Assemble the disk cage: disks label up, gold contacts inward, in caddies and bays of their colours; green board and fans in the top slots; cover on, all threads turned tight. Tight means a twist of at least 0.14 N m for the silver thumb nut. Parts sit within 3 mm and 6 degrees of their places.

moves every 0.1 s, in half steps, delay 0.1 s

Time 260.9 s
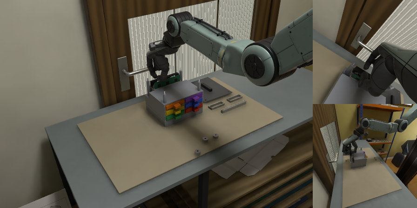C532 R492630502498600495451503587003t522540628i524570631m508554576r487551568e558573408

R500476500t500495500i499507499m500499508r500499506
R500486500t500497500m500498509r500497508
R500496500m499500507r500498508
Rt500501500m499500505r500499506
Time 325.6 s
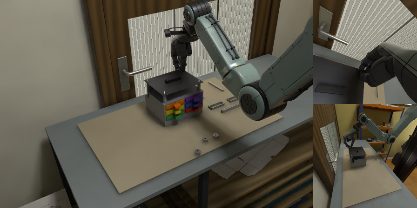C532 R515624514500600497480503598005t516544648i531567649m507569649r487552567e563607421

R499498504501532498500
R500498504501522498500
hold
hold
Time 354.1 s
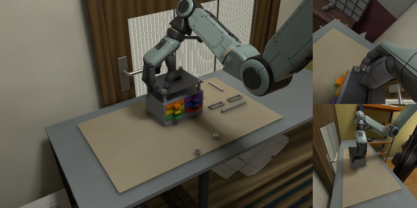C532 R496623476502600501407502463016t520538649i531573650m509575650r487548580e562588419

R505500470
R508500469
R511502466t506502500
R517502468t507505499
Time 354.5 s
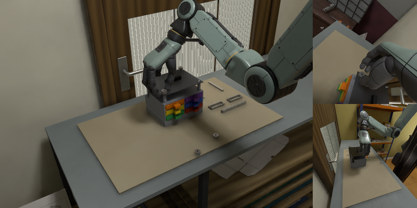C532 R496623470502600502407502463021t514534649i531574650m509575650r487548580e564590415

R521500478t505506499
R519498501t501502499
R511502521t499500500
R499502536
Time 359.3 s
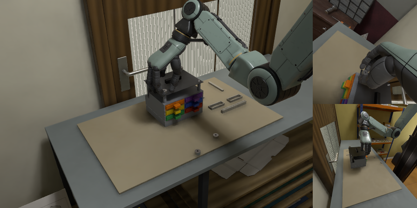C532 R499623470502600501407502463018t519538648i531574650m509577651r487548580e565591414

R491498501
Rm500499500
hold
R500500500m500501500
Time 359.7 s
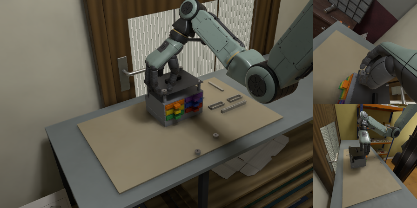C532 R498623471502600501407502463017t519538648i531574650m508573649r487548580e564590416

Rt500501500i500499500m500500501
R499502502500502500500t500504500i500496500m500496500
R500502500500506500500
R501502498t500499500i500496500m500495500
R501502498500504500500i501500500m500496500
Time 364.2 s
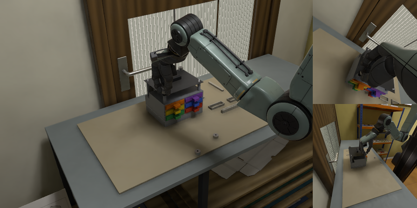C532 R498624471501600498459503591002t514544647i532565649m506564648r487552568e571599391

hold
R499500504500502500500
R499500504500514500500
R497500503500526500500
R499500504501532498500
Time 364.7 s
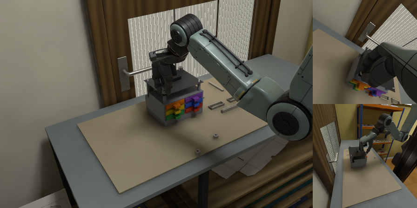C532 R498624471500600497463502593002t513544647i531566649m506565649r487552568e570599391

R499500504501532498500
R499500504500520500500
Rm501486493
R500500504
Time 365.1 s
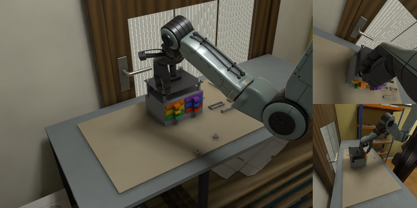C532 R498624471500600498482502598001t510545646i531564649m506567649r487552568e568599391

hold
Rt509522492i497491496m499489495
R499498504500496500500t503508498i499497499m499496498
R499498504500492500500t500499500i500501500m499500500
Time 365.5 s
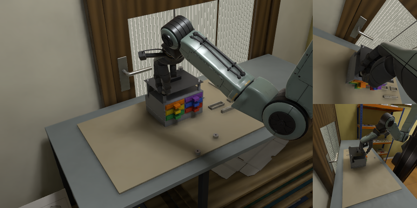C532 R498624471500600498482502598001t510545647i532565649m508567649r487552568e568599391

R500496504500494500500m501501500
Ri499501500m501501500
Rt501500500i499501500m501502500
Rt500498499i499502499m500504500
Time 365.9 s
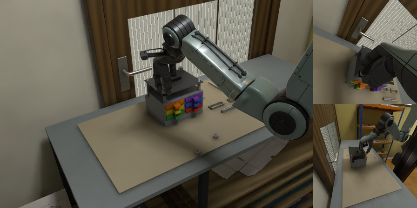C532 R498623471500600498478502598006t510542647i532567650m507568649r487552568e568599391

Rt504495500i500507499m500507500r500498503
R500500500t508495501i500509500m500507500r500497507
R500500500500498500500t508497502i499506501m501503501r500497508
R500500500500494500500t505500502i499501501r500499507
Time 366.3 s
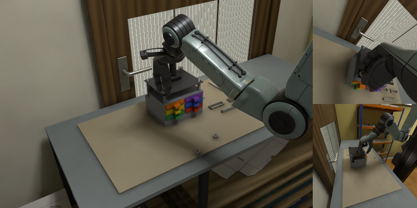C532 R498623471500600498478502598017t513538647i531573649m507574649r487550571e568599392

R500498500500490500500t503501501r500499505
R500498500500480500500m500499500
R502498501500468500500t501501500r500500502
R502498501500454500500t501501500r500500501
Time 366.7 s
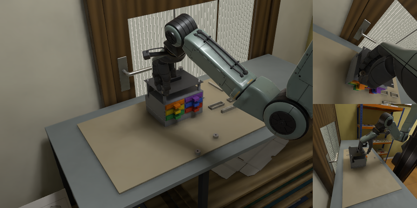C532 R498623471500600498469502595018t519537649i530574650m508574650r487548578e569599392

R502498501500440500500r500500501
R502498501500436500500
R499500502500436500500
R499502502500434500500
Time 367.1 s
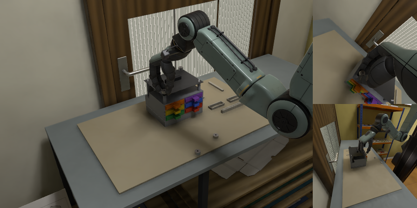C532 R498622471502600498433503575017t519538649i530574650m508574650r487548579e572599393

R500504500500436500500
R500504500497448501500
R500506500497464501500
R500504500500482500500
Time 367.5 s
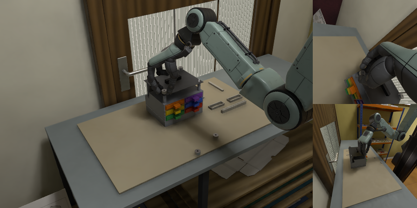C532 R498623471502600499407503537017t520538649i530574650m508574650r487548580e571597399

R502502501500494500500
Rt499501499
hold
hold
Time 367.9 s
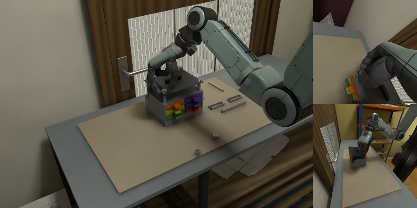C532 R498624471502600499404502529017t519538648i530574650m508574650r487548580e571597401

hold
R500502500500504500500t500503500i500497500
R499502497500506500500i500495500
Rt501499500
R500502500498504499500t501498500i500495500
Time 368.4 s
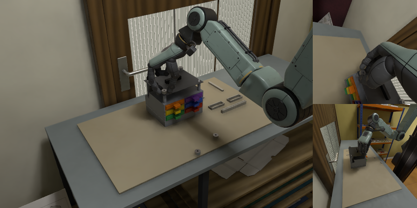C532 R498624471502600499405502531015t519539648i531572650m508574650r487548580e571597400

Rt501505499i500498499m500498499
R500502500501502498500t502519495i499492497m500492497r500500497
R500502500501502498500t503531489i497487494m499486494r500500496
R500500500500502500500t504533487i497485494m499486494
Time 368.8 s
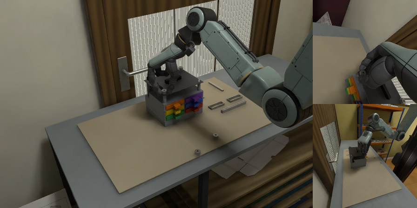C532 R498624471503600499406503533012t519540648i531569650m508572649r487548579e571597400

Ri497484494r500500496
Rt506530487i497483493
Rr500500497
Ri496485494r500501497
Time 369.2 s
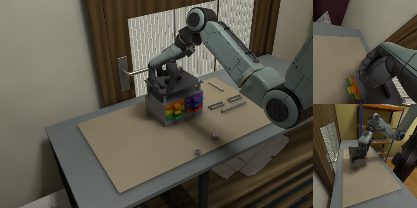C532 R498624471503600499406503534006t518543648i531567649m507569648r487548574e571597400

R497498503500504500500
R497498503500508500500r500501497
R497498503502526501500
R497498503502546501500t507530487m500488494r500501497
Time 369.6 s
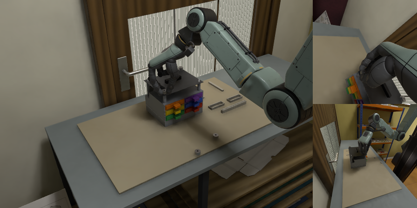C532 R498624471503600498407503536006t517543648i530568649m507569648r487549571e571597399

R499498504502554501500
R499500504502556501500
R498500506500558500500t509530488r499502499
R500498506500554500500
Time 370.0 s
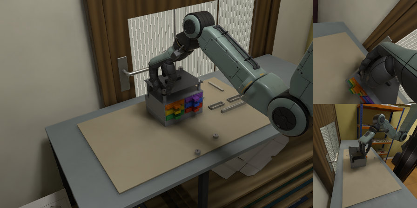C532 R498624470502600498426503567007t515543647i531567649m508570648r487550568e572599394

R500498506503534499500
Rt509530487i497488494m499484493
hold
R503498508
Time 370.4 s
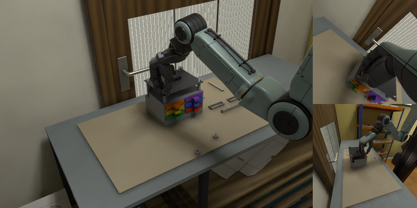C532 R497624470501600498445503584006t516543648i531565649m508571648r486552567e572599392

R503498508500504500500t511530487i497489495
R503498508500522500500
R503498508501538498500
R503498508501546498500
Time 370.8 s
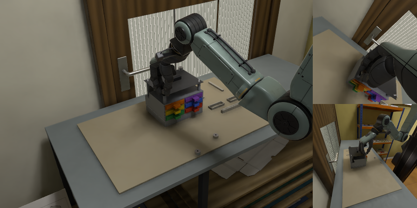C532 R497624470501600497450503587006t516543647i531565648m508571648r486552567e571599391

R502498505500546500500
R502498505502530501500
hold
Rt512531487m498484492
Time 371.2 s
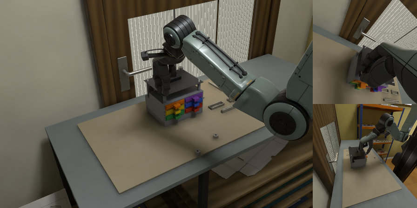C532 R498624470500600497476503597005t516543647i530565648m509571649r486552567e569599391

hold
Rt510523492i498492497m499488495
Rt503508498i499497499m501496499
Rt500499500i500501500m501501500
Rm501501500
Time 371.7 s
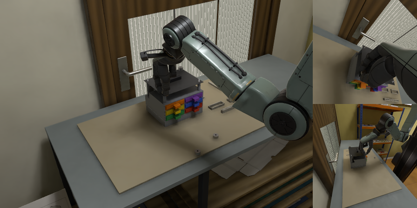C532 R498624471500600498477502597006t516542648i531565648m508570649r486552567e569599391

R502494505i500501500m500502500
R503482503t501500500i500501500
R504466500500502500500t501499500i500503500m500503500
R514458480500506500500t502494500i500508500m500507500r500498503
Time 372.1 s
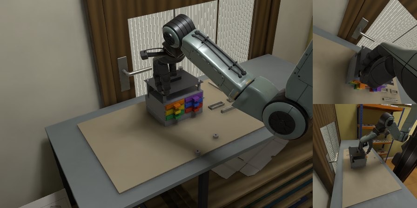C532 R498622471500600498477502597011t516540648i531568649m508572649r486552567e568599392

R528464455501512498500i500510501r501497507
R545494427501520498500t502495501m500504501r501497508
R556526410500526500500t502498501i500504501r501498508
R556560410500526500500r500499506
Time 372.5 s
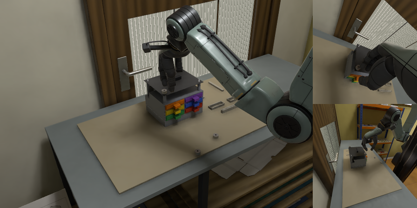C532 R504616462500600498487502599024t517534648i531576649m508579649r487549573e572600387

R548586420501526498500i500501500
R542600424501524498500
R539598427500520500500
R535586436500516500500
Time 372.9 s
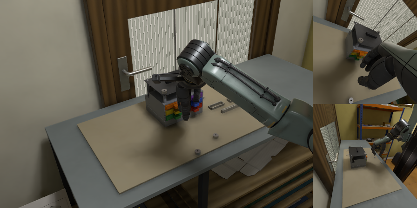C532 R515633444500600500506500600026t519534649i531578650m508579650r487548579e588602374

R532574444500514500500
R522554459500510500500
R514534475498506499500
R506516490
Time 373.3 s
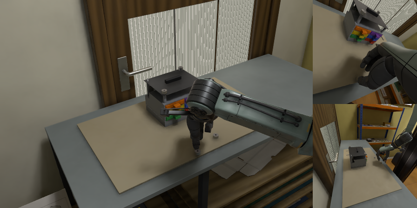C532 R521649432500600501517499599026t519534649i531578650m508579650r487548579e600601369

hold
hold
hold
hold
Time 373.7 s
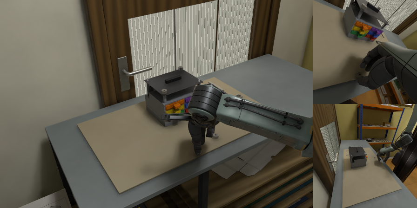C532 R522651430500600500518500598026t519534649i531578650m508579650r487548579e601601369

R498512499
R498524499
R500528500
R500524500
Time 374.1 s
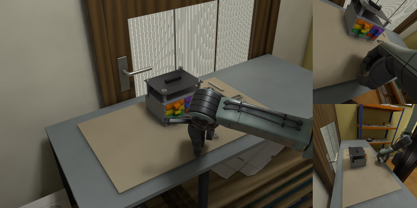C532 R522654430500600500518500598026t519534649i531578650m508579650r487548579e601601369

R501514498
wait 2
R500502500
Rt501503499i500499500m500498500
Rt501506499i500496500m500495500
Rt500506500i500492500m500491500
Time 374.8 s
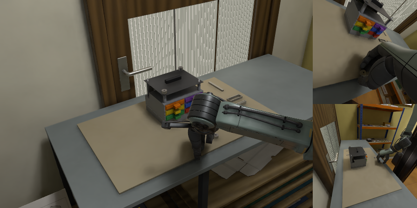C532 R522657430500600500518500598025t519534649i531578650m508579650r487548579e601601369

Ri500496500m500495500
Rt500503500i500495500m500494500
Rt500504500i500496500m500495500
Rt500504499i499498500m500497499
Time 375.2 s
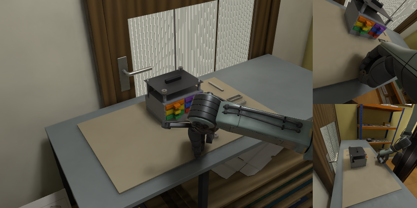C532 R522657430500600500518500598014t519540649i531573650m508573650r487548579e601601369

Rt501514496i498494498m499493497r500501498
Rt503523491i498490496m499489494r500500496
Rt502521492m499490495
Rt501516494m499491496r500500497
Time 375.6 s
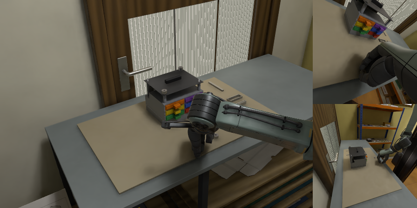C532 R522657430500600500518500598008t520544648i530571650m508570649r487549577e601601369

Rt501516494i498489496m499490496r500500497
Rr500500497
R500498500m500491496r500501497
R499482502r500501497
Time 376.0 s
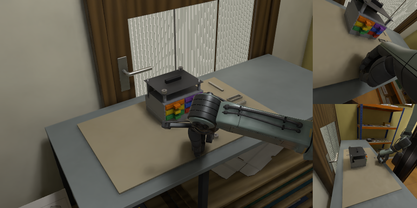C532 R522657430500600500518500598006t520544648i531570650m507570649r487549573e601601369

R501464509500494500500
R501450530500478500500i498491497m500492497r500501497
R504446551500462500500
R505448560500456500500t500516495r500501498
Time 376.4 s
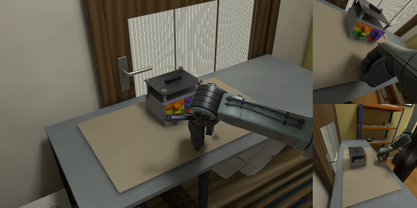C532 R522650433500600500510500599007t520544648i531570649m508570649r487550570e601601368

R506454558500456500500
R504456555502456501500t500515495r500501499
R503458553502456501500
R504460551502456501500t501514495i499492497m499493496
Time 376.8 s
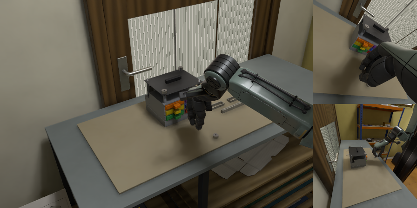C532 R523640446500600499477501597007t519544648i531570650m508570650r487551568e599601365

R507462550502454501500m500493497
R507460550502454501500t500513496i499493498
R507460550500452500500
R507462550501450498500
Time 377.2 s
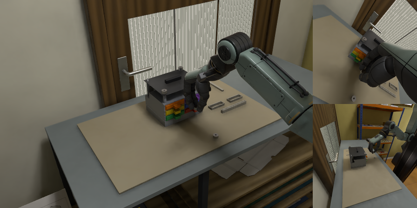C532 R524631457500600500445500584007t519543648i531569649m508570650r487551568e592602369

R508464552501446498500m499493497
R510464557500440500500
R511464560500436500500t501512496i498494498m499494497
R511472560500434500500
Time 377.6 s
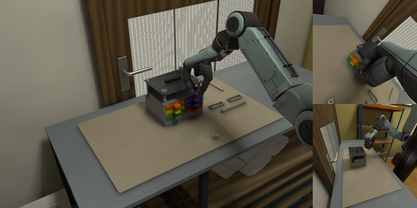C532 R526623468500600500416500554007t519543648i531569650m508570650r487551568e584602385

R511480556500434500500m500494498
R510490551500438500500i499494498
R510498547500442500500
R510504540500444500500
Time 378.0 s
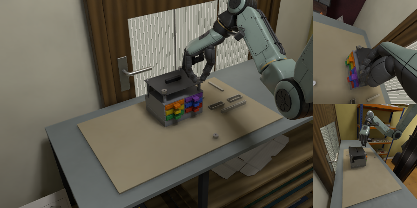C532 R528618481500600500400500507008t519543648i530570650m508570650r487551568e579596408

R508506535500450500500
R507508526500464500500
R504506517501478498500
R502502505501490498500
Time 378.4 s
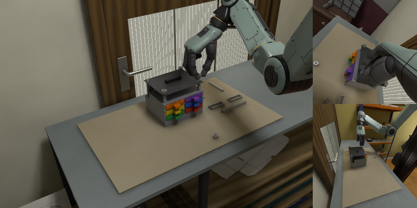C532 R530619489499600500404499471008t519543648i531570650m508570650r487551568e577589423

R500500500t501511497
hold
hold
R498508499i499495498
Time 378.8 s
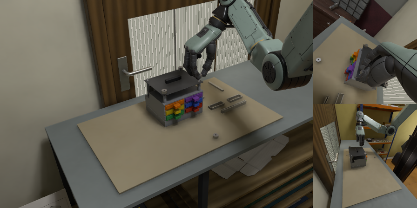C532 R530620489500600500406500467008t519543648i531570650m508570650r487551568e576588425

R498514499t501510496m500495497
R498516499t501510497
R498514499
Rt501513496i499494498m499494498
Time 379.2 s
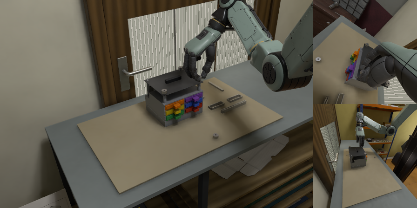C532 R530622489500600500406500467008t519543648i531570649m508570649r487551568e576588424

Rt501516495i499493498m499493498
hold
Rt502516495m500493497
Rt502515495
R500502500500502500500t501514496i499494498m500494497
R500502500500506500500t501513496i499495498m500495498
